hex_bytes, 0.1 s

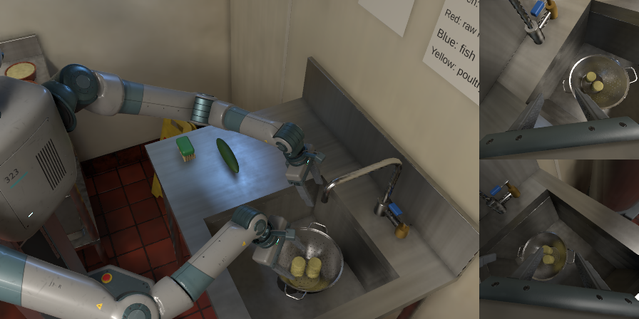R 162 1100 604, 52 85 6, -39 30 -87, 80. L 247 1104 857, 40 92 -4, -42 14 -90, 80. Camera 2058, 0 74 67, 100 0 0

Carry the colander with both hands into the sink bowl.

done
